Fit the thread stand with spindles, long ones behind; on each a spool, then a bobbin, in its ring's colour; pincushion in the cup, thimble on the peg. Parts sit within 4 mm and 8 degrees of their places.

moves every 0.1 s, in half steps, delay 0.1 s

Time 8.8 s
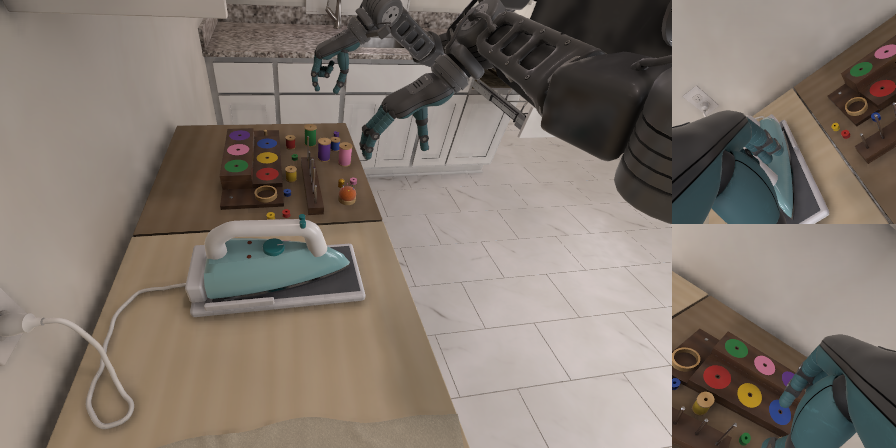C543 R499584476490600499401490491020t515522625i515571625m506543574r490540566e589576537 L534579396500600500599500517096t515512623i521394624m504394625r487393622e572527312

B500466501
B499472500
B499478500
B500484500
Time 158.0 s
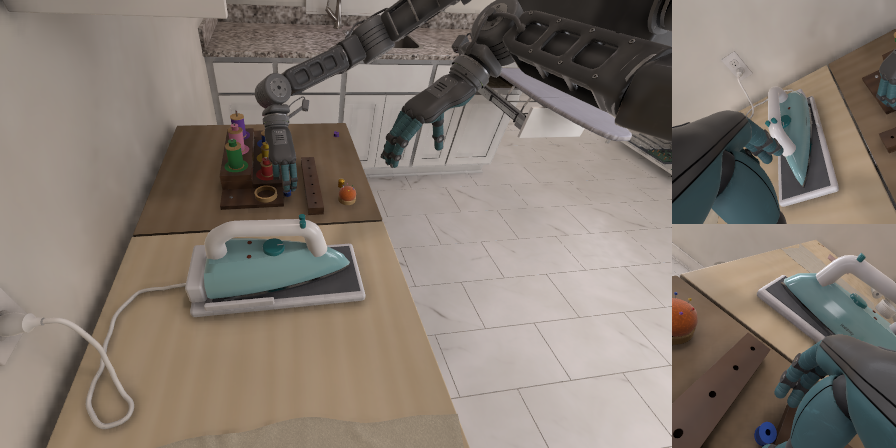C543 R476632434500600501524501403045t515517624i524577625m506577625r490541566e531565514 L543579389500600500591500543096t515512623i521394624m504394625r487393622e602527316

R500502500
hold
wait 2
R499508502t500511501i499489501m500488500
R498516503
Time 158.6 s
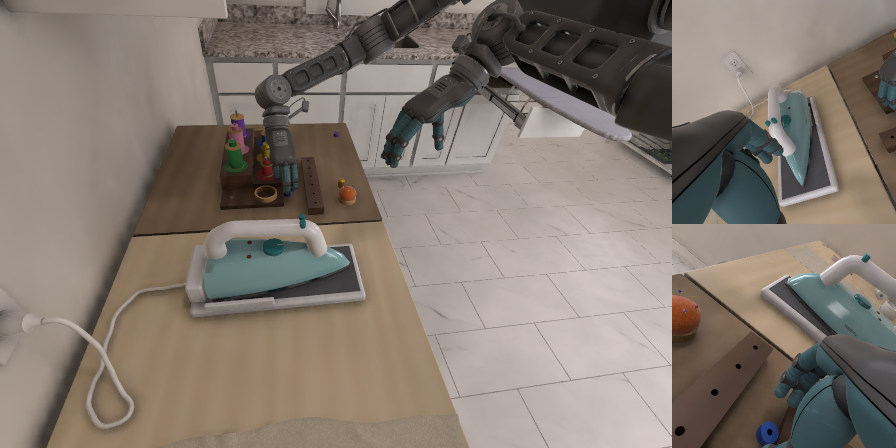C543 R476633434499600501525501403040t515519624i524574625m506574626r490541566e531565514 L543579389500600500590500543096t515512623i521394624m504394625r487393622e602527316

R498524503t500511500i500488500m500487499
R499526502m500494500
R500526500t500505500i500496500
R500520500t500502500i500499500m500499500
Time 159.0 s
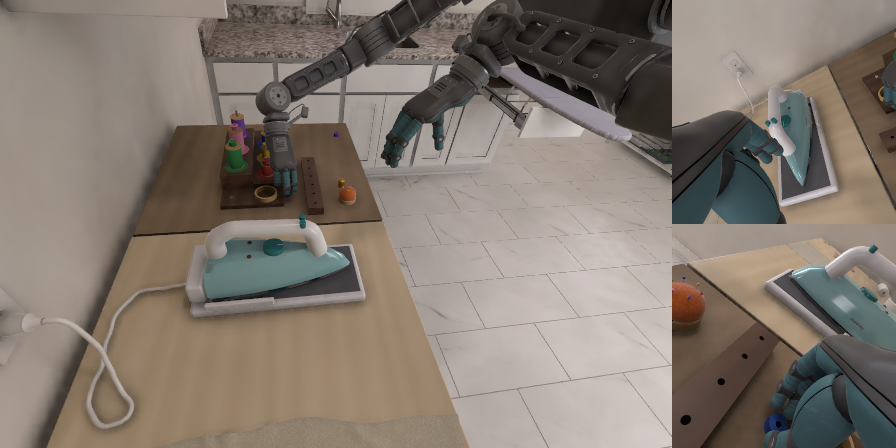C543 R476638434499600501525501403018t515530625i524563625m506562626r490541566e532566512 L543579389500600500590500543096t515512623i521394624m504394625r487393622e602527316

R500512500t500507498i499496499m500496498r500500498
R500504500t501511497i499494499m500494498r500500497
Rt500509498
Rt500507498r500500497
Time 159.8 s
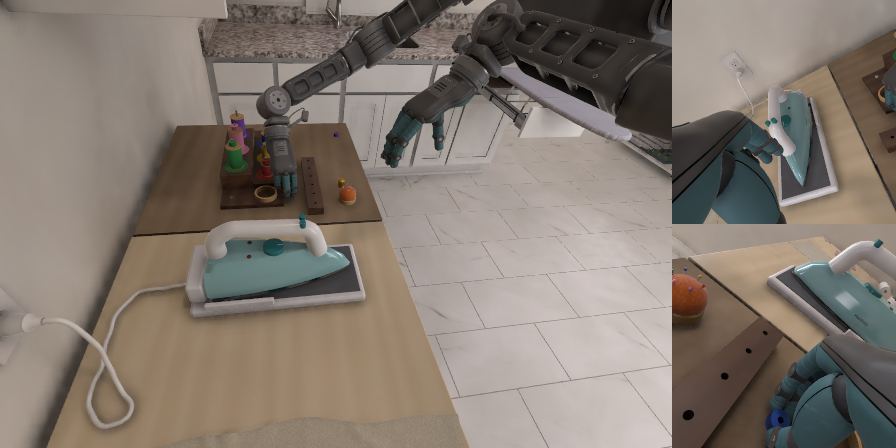C543 R476639434499600501525501403014t515532624i524561625m507560625r490541560e532566512 L543579389500600500591500543096t515512623i521394624m504394625r487393622e602527316

R495446509500504500500m500499500r500500501
R490432520500512500500t500501499i500499500e494476545
R480432544500522500500r500499502e500472563
R471440567498530499500t500501499r500500502e507472574
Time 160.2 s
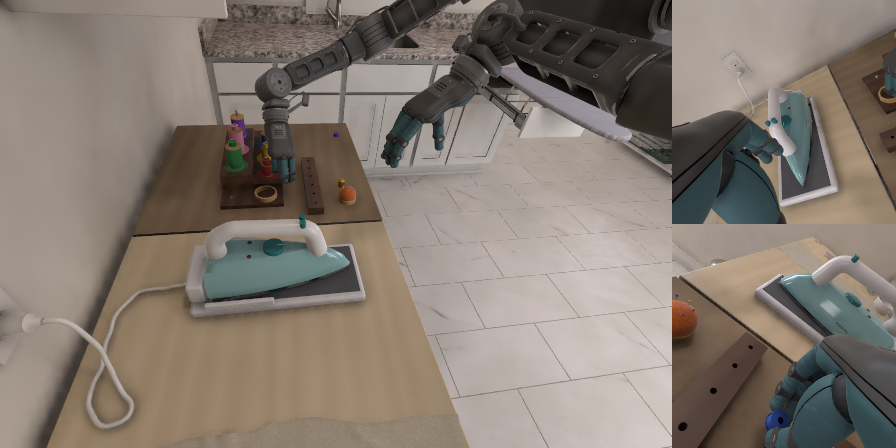C543 R474626439499600501516502401015t515531624i524561625m507561625r490541561e531562521 L543579389500600500591500543096t515512623i521394624m504394625r487393622e602527316

R466454584498534499500t500502500r500500502
R463466592500536500500t501506499i499498499m499498499r500500501
R461476596500538500500t501507498r500500498
R460482597500538500500t501506499m500497499
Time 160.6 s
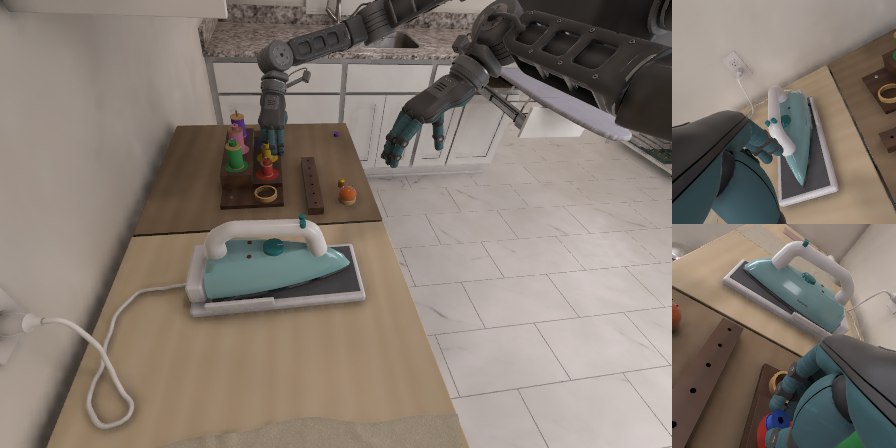C543 R467618457499600501490501400014t515532624i524561625m506560625r490541563e535556536 L543579389500600500591500543096t515512623i521394624m504394625r487393622e602527316

R460490597501538498500t500504499m500498499r500500497
R458494596500538500500t500505499i500496499m500497499r500501498
R460500593500538500500i500497500
R464504588500534500500t500505499r500501499
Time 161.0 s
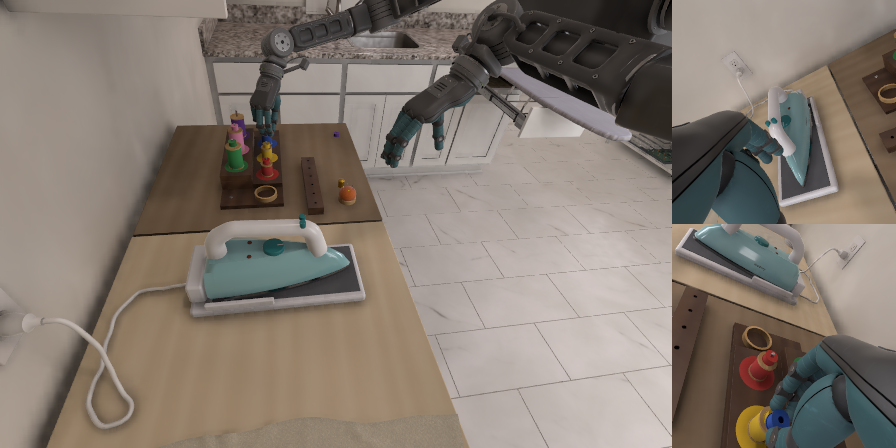C543 R458616478500600501463501407014t515532624i524561625m506560625r490542559e539551547 L543579389500600500591500543096t515512623i521394624m504394625r487393622e602527316

R471506567500526500500t500504499m500498499
R482508545500518500500t500503499i499498499r500500501
R493510524502510501500t500502500m500499500e502490508
R496508511502506501500t500502500i500499500r500499502
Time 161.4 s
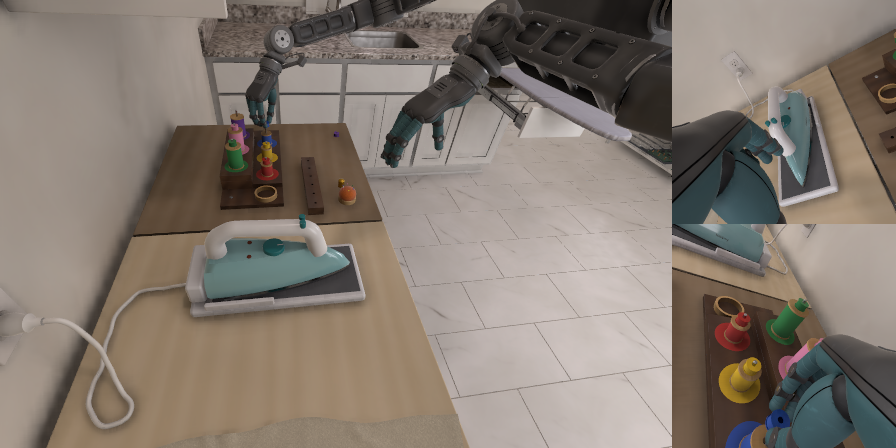C543 R454617488499600501450501413014t515531624i523560625m506560625r490542560e541549550 L543579389500600500590500543096t515512623i521394624m504394625r487393622e602527316

Rt500502500r500499502
Rr500499502
R500500500t500501499r500500502
Rr500500502
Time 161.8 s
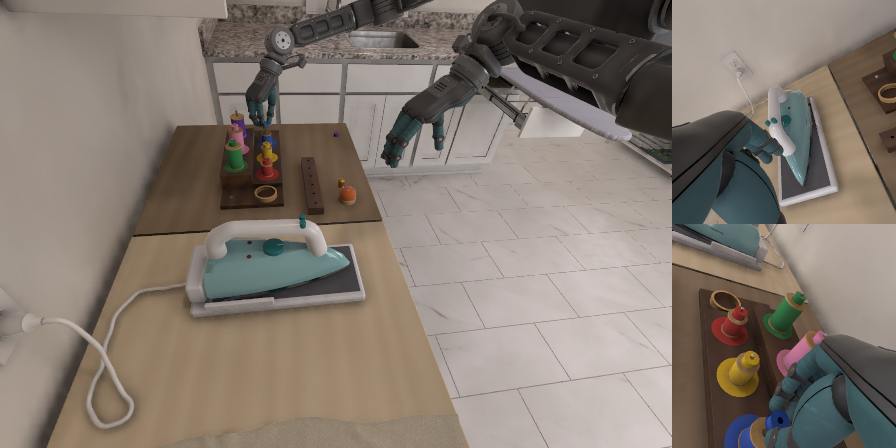C543 R454618489499600501449501414015t515531625i524561626m506560626r490541562e541548550 L543579389500600500590500543096t515512623i521394624m504394625r487393622e602527316

hold
Rt500501500r500500501
Ri500500499r500500501
Rt500502500
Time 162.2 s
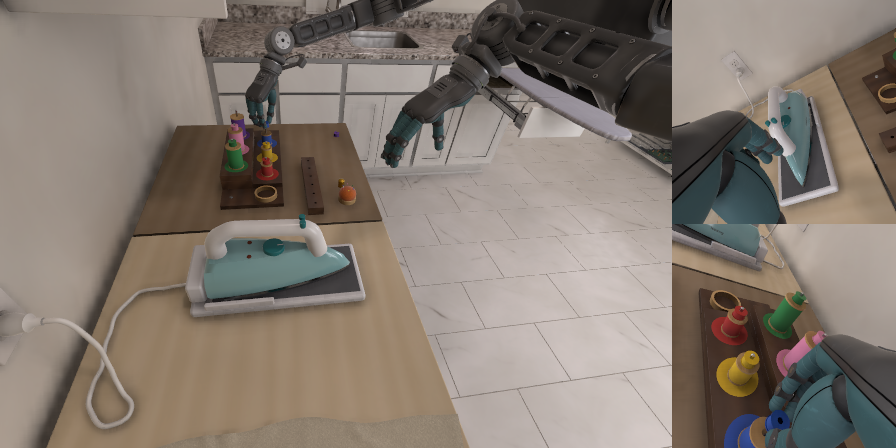C543 R454618489499600501449501414015t515530624i524560626m506560625r490541564e541548550 L543579389500600500591500543096t515512623i521394624m504394625r487393622e602527316

hold
R499502502496500500500
R499504502495500501500t500503499i499499500r500500499
R501504503495500501500
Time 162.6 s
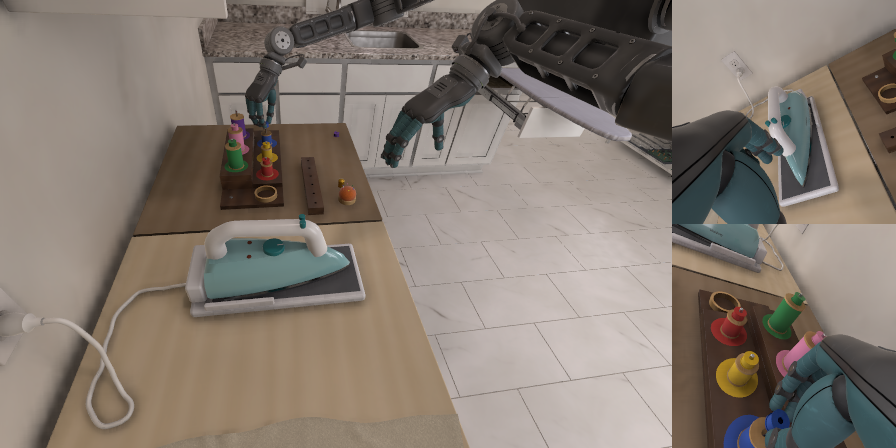C543 R454618489499600499449499414015t515531624i524561625m506560625r490541564e541549550 L543579389500600500591500543096t515512623i521394624m504394625r487393622e602527316

R503504499
R500506500t500503499r500500499
R500508500t500504499i500498499
Rm500498499r500500498
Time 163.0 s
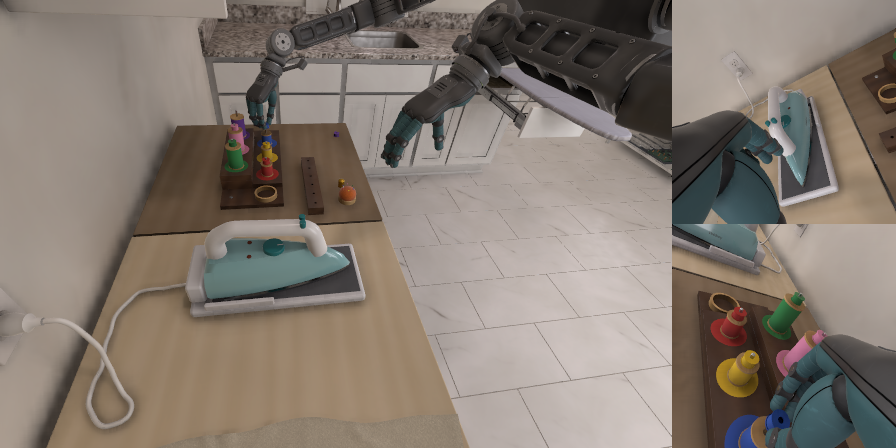C543 R454619489499600498449497414014t515531624i523561625m506560626r490541563e542550550 L543579389500600500590500543096t515512623i521394624m504394625r487393622e602527316

hold
Rt500505499i500498500
Rr500501498
R500502500t500508498i499496499m500497498
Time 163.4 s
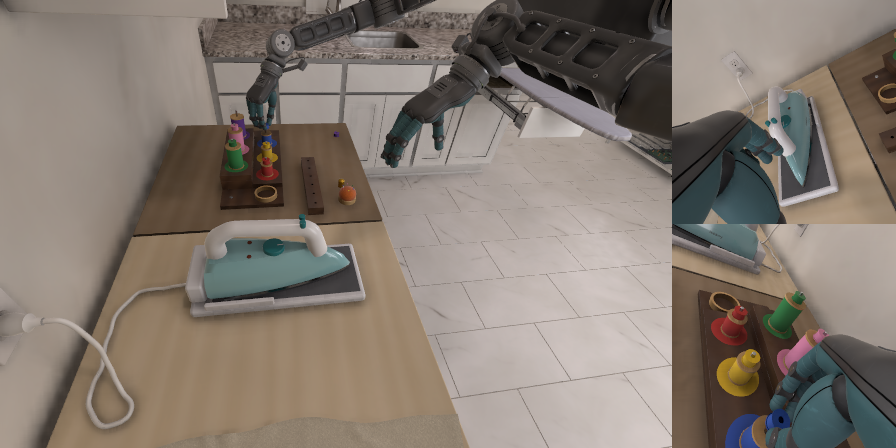C543 R454619489499600498449498414014t515532624i524561625m506560625r490541561e542550550 L543579389500600500590500543096t515512623i521394624m504394625r487393622e602527316

R500504500t501515496i499492498m500493497
R500506500t502521492i498489496m500490495r500501498
R502512501t502522492i498489496m499490495r500501497
R506518501t502523491i498488495m499489495
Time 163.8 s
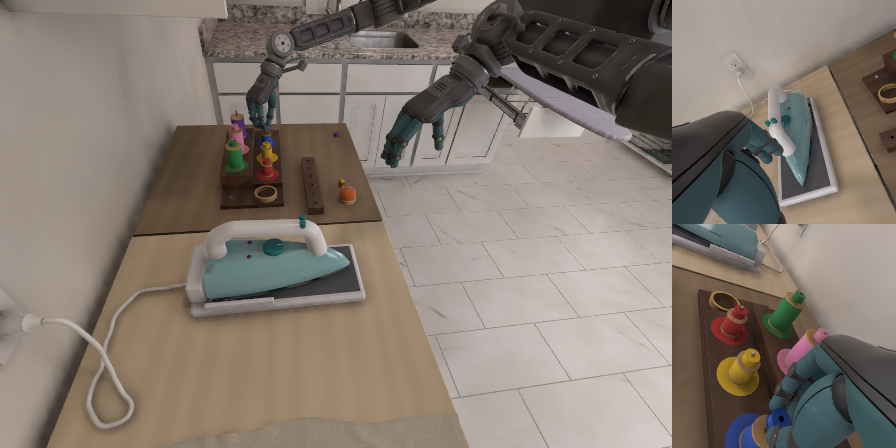C543 R454620489499600498449497414011t515533624i524560625m506559624r490543558e542550550 L543579389500600500590500543096t515512623i521394624m504394625r487393622e602527316

R506524501i498488496
R506528501r500500499
R504530500t503522492i497489496
R505528499
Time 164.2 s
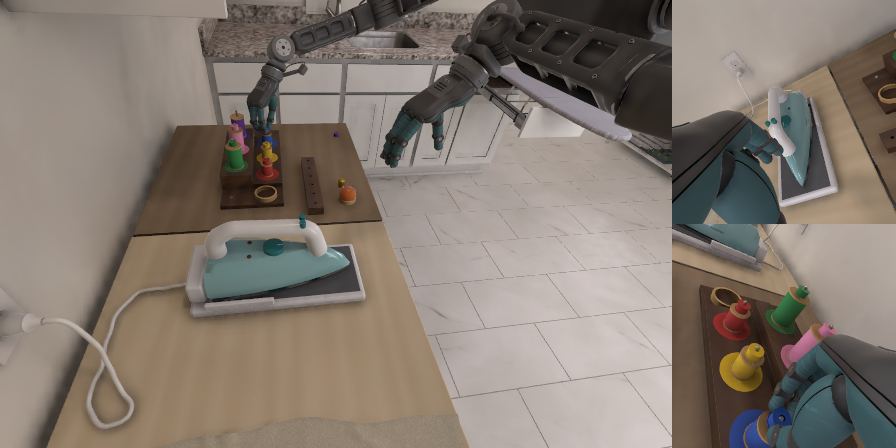C543 R454623489498600498449497414011t515534624i524560625m506559624r490543556e542552549 L543579389500600500590500543096t515512623i521394624m504394625r487393622e602527316

R504522500t502520493m500490496
Rt502519493i498489496
R504512500i498489496m500491496
R503506499i498490496
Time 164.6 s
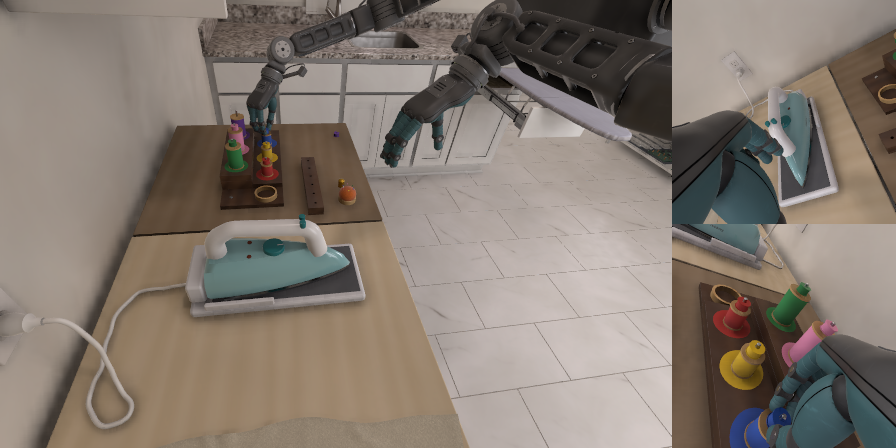C543 R454624489498600498449497414011t516534624i524560625m506560625r490543556e542552549 L542579389500600500591500543096t515512623i521394624m504394625r487393622e602527316

R503504499
R502504501
hold
Rt502520493m499490496
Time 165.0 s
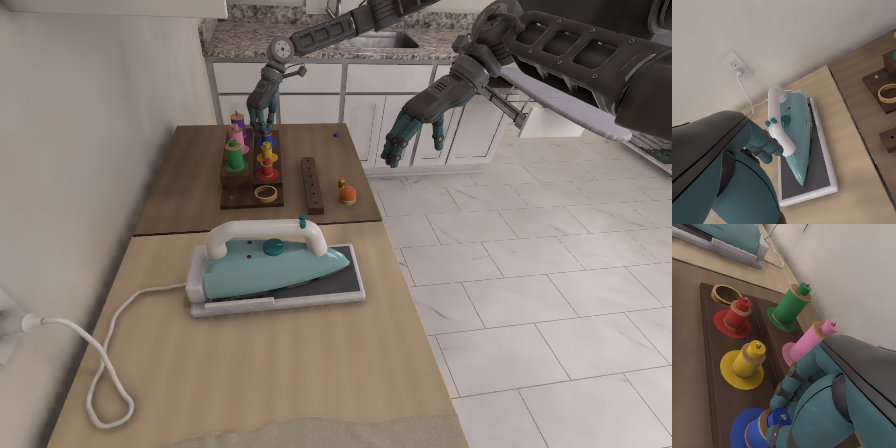C543 R454624489499600498449498414011t516534624i524560625m506560625r490543556e542552549 L543579389500600500591500543096t515512623i521394624m504394625r487393622e602527316

hold
Rt501516495i499492498m500492497
Rt500505498i500497499m501497499
R501504498500502500500t500499500i500501500m501501500
